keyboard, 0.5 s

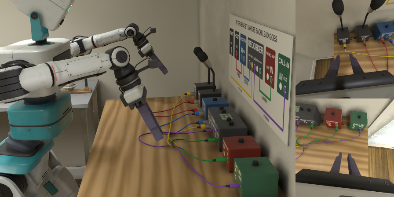R 12 438 1149, 42 91 -1, -3 0 -100, 23. L 66 434 2036, 59 80 2, 4 0 -100, 40. Base. Camera 598, -1 27 96, 100 4 0

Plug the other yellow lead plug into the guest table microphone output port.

esc
